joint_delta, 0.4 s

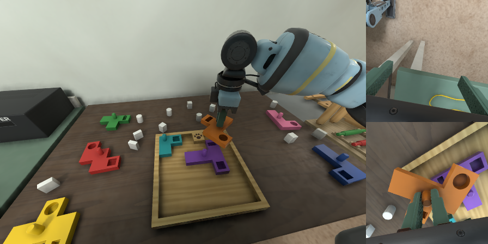R joints 136 39 -84 100 100 -101 -9, 528 -189 109, 1 -1 -100, -94 33 -1, 15. L joints 119 137 -60 137 113 -104 3, 161 505 115, 0 0 -100, 1 100 0, 110. Torso joints 262. Base. Head -10 40. Camera 241 -14 371, 75 -13 -65, -17 -99 0

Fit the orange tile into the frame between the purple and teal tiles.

R501394480505511539905485 L500500500501500500501500 B500500500
